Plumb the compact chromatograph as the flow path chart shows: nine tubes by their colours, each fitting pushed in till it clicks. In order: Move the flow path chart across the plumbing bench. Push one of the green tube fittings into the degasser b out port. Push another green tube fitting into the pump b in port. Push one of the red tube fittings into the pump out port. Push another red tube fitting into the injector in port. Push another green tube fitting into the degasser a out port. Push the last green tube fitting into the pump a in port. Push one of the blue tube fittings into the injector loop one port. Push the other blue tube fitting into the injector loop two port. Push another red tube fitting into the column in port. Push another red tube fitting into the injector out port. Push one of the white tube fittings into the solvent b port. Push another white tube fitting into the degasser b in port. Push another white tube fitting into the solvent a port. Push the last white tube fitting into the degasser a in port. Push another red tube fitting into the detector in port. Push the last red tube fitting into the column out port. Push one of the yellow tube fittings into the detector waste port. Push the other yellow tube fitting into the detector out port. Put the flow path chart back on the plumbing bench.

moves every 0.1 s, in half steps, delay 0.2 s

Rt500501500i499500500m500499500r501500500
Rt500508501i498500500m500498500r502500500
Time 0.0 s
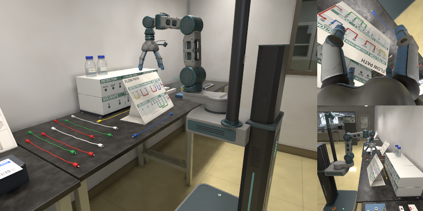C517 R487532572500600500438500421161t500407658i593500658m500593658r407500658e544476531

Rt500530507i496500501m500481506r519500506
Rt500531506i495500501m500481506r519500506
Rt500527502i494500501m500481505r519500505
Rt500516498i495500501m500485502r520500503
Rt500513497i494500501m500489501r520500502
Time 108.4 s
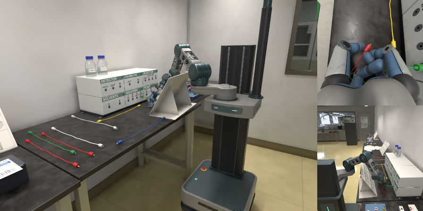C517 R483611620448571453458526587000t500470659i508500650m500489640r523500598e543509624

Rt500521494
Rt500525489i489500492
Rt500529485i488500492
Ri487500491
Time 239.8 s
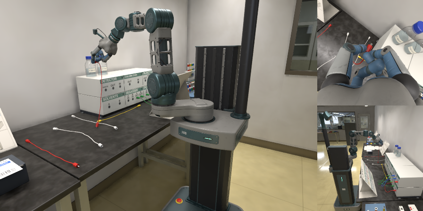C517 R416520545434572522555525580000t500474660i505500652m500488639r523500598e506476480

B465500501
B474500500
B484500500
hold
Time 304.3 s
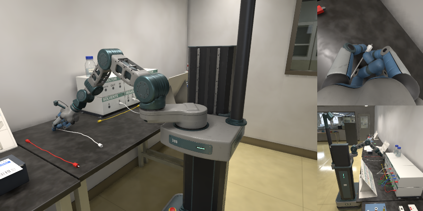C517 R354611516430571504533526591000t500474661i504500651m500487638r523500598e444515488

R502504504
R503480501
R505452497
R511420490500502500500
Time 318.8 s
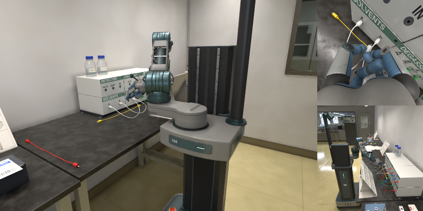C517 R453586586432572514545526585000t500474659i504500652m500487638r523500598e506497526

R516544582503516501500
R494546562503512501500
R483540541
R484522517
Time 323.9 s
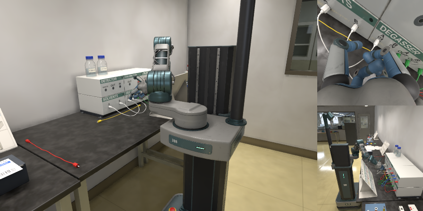C517 R457590594437573525560526576010t500459658i503500651m500487638r523500598e505498526

R432500407500498500500
R424500413
R419500418
R416500420499498498500
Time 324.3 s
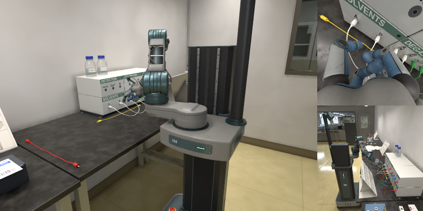C517 R444589575436573525559526576010t500459658i503500651m500487638r523500598e497491513

R415500423
R416498424500498500500
R417500422
R417500422501498502500
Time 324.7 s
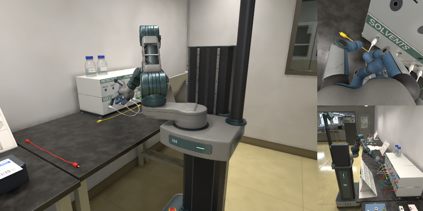C517 R426589558436573524558526577010t500459658i503500651m500487638r523500598e486488501

R417500422
R415498423500498500500
R415498423
R415500423
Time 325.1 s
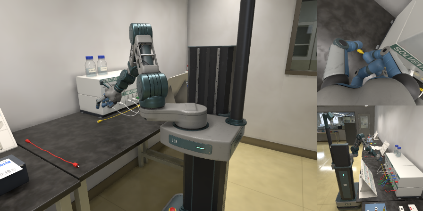C517 R409589541435573523557526578010t500459658i503500651m500487638r523500598e477487490

R417500422500498500500
R417500422
R417500422503498501500
R417500422
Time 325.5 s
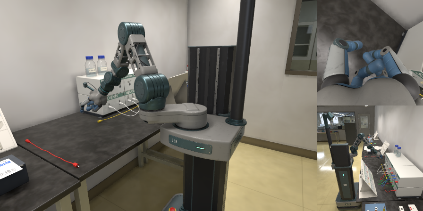C517 R391589524435573522556526578009t500459658i503500651m500487638r523500598e468488478

R417498422
R417498422
R417500422500498500500
R417502422
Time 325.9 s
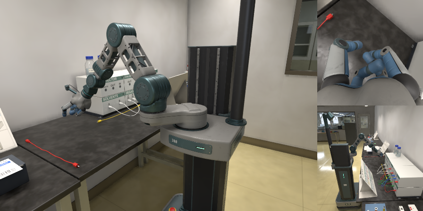C517 R374589508435573522556526579009t500459658i503500651m500487638r523500598e459491467

R418504421501498502500
R418510421
R421516422
R426528423
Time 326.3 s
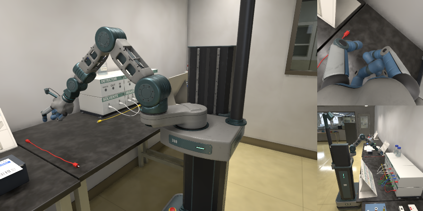C517 R357590491434572521555526580009t500459658i503500651m500487638r523500598e450496457

R437540431501498502500
R456550451
R478548475
R494530492
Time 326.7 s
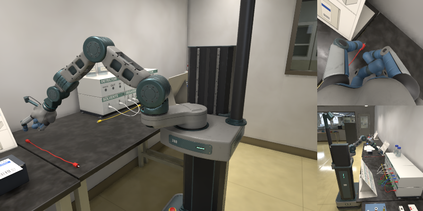C517 R344598476434572521554526580009t500459658i503500651m500487638r523500598e441505450

R499510498
hold
hold
hold
hold
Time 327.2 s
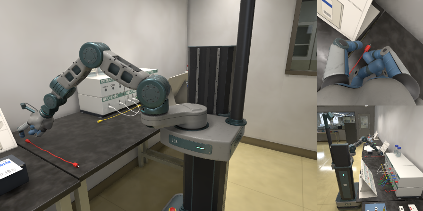C517 R343602475434572521554526580009t500459658i503500651m500487638r523500598e439508449

R501500502
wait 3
R494518505502502499500
R487534509502504499500
R484540508500504500500
R490532507
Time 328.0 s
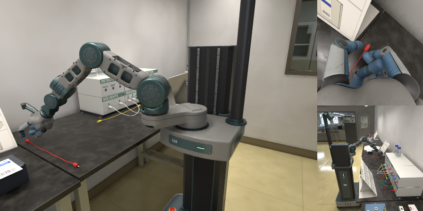C517 R342604476434572522554525580009t500459658i503500651m500487638r523500598e437511449

R497524504
R500520500
R499512498
R500504500
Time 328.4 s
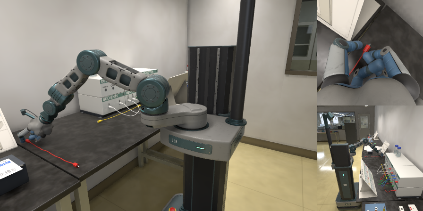C517 R340611477435572523556526579009t500459658i503500651m500487638r523500598e435516450

hold
hold
Rt500515501
hold
Rt500517499
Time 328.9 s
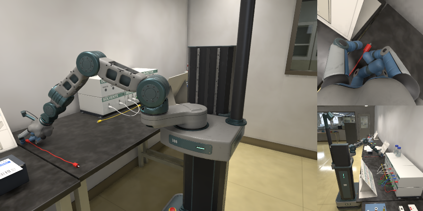C517 R340612477434572523555526579009t500460658i503500651m500487638r523500598e435516450

Rt500516497
Rt500520495
Rt500521494
Rt500524491
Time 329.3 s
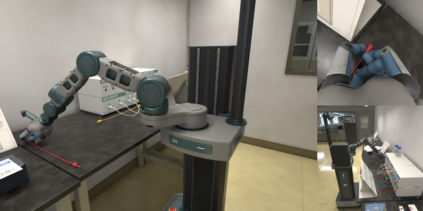C517 R340611477434571522555526579000t500473660i503500651m500487638r523500598e435516450

Rt500528486
Rt500530484
hold
hold
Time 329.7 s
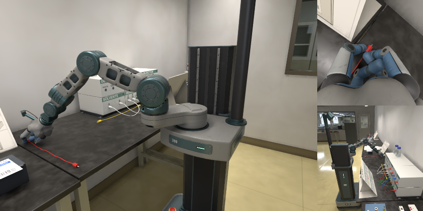C517 R340611477433571522555527579000t500474661i504500652m500487638r523500598e435516450

R503480501
R505452497502500499500
R510420488
R522406482
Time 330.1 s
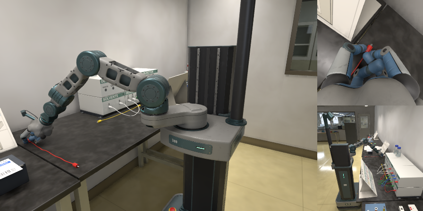C517 R340608477434572523555526579000t500474660i504500652m500487638r523500598e437513450

R530398480
R535396475499500498500
R537394476
R536394474
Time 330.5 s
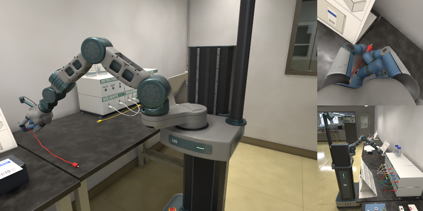C517 R345589473433571523555526579000t500474660i504500652m500487638r523500598e447498445

R535394477
R535394477
R536394482
R536392486
